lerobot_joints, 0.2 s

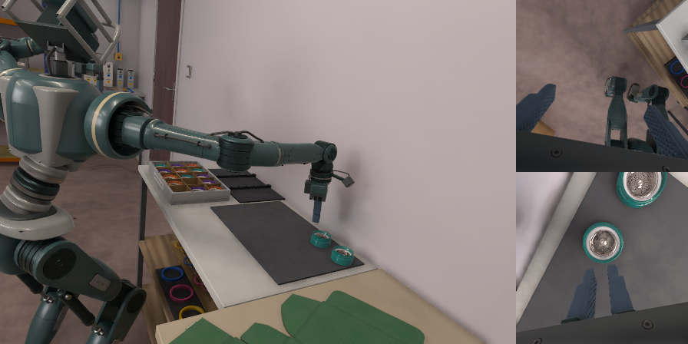R joints 85 84 -85 55 -95 87 -128, 361 -715 87, 1 -10 -100, -98 -17 1, 16. L joints 141 64 -110 110 120 -107 47, 358 302 301, 0 0 -100, 0 -100 0, 110. Torso joints 314. Base. Camera -597 -900 499, 88 37 -30, 43 -89 15
{"right_j1.pos": 85.0, "right_j2.pos": 83.7, "right_j3.pos": -84.8, "right_j4.pos": 55.4, "right_j5.pos": -95.1, "right_j6.pos": 86.7, "right_j7.pos": -128.1, "right_grip.pos": 15, "left_j1.pos": 140.6, "left_j2.pos": 63.9, "left_j3.pos": -109.8, "left_j4.pos": 110.4, "left_j5.pos": 119.6, "left_j6.pos": -106.9, "left_j7.pos": 47.3, "left_grip.pos": 100, "t1.pos": 313.7, "forward.pos": 0.0, "left.pos": 0.0, "turn_left.pos": 0.0}

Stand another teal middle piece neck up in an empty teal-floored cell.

{"right_j1.pos": 89.7, "right_j2.pos": 81.7, "right_j3.pos": -92.6, "right_j4.pos": 49.3, "right_j5.pos": -92.9, "right_j6.pos": 84.1, "right_j7.pos": -132.5, "right_grip.pos": 15, "left_j1.pos": 140.6, "left_j2.pos": 63.8, "left_j3.pos": -109.8, "left_j4.pos": 110.4, "left_j5.pos": 119.6, "left_j6.pos": -106.9, "left_j7.pos": 47.3, "left_grip.pos": 100, "t1.pos": 313.8, "forward.pos": 0.1, "left.pos": 0.1, "turn_left.pos": 0.0}
